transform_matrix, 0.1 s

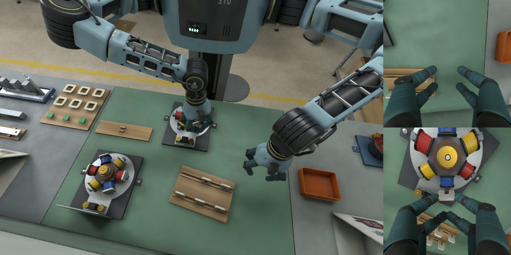R 354 9 89, 7 7 -99, -51 86 3, 25, tips 18 -21 130, 19 20 131, -19 4 126, -19 -6 126. L 482 217 116, 0 0 -100, 15 99 0, 36, tips 18 26 131, 19 -26 131, -19 -26 131, -19 26 131. Base. Camera 704 50 647, -52 -9 -85, -18 98 0
right matrix: -0.858 -0.508 0.070 0.354 -0.504 0.861 0.071 0.009 -0.097 0.026 -0.995 0.089; gripper: 0.025; thumb: 0.018 -0.021 0.130; index: 0.019 0.020 0.131; middle: -0.019 0.004 0.126; ring: -0.019 -0.006 0.126
left matrix: -0.988 0.154 0.001 0.482 0.154 0.988 -0.001 0.217 -0.001 -0.001 -1.000 0.116; gripper: 0.036; thumb: 0.018 0.026 0.131; index: 0.019 -0.026 0.131; middle: -0.019 -0.026 0.131; ring: -0.019 0.026 0.131
base: 0.000 0.000 0.000

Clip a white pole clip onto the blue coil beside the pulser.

right matrix: -0.863 -0.501 0.070 0.353 -0.497 0.865 0.070 0.010 -0.095 0.026 -0.995 0.083; gripper: 0.010; thumb: 0.018 0.001 0.121; index: 0.019 -0.016 0.112; middle: -0.019 -0.014 0.115; ring: -0.019 0.013 0.115
left matrix: -0.988 0.154 0.000 0.483 0.154 0.988 -0.002 0.217 0.000 -0.002 -1.000 0.115
